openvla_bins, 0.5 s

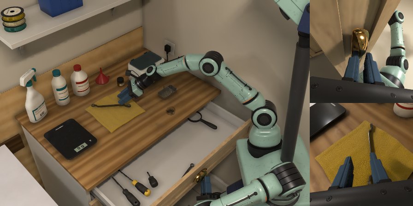R -172 -20 1726, -76 56 34, -16 -66 73, 36. L 234 353 1571, 0 -94 33, 43 -30 -85, 15. Camera 1329, 0 -75 -67

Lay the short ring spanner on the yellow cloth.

202 177 83 129 79 86 99 128 128 128 128 128 128 0
